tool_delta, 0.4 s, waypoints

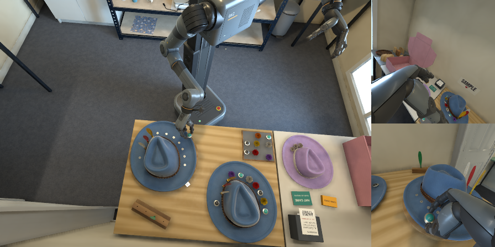R 52 1023 373, 37 86 -34, -79 10 -61, 14, tips 17 25 124, 25 66 125, 6 44 68, -13 41 61. L 563 571 586, -55 52 -66, -79 -5 62, 96, tips 17 13 122, 29 -106 123, 6 -107 125, -18 -107 121. Base. Camera 1963, 3 92 39, 100 -4 0

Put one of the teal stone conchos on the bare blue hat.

R429537460475505544486t501506499i499495499m500500501r500500500 L500500500 B500500500
